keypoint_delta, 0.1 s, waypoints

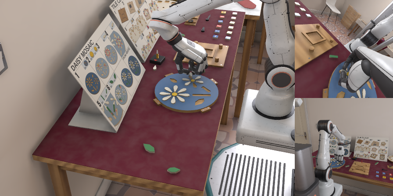R 160 946 1386, -4 100 0, 100 4 -4, 0, tips 25 49 155, 26 79 157, 9 62 97, -14 58 87, -30 57 78. Base. Camera 969, -2 61 79, 100 3 0

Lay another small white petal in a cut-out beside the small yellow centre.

R497506491506500518506500518t501504499i501497499m500500500r501499501l500500501 B500499500
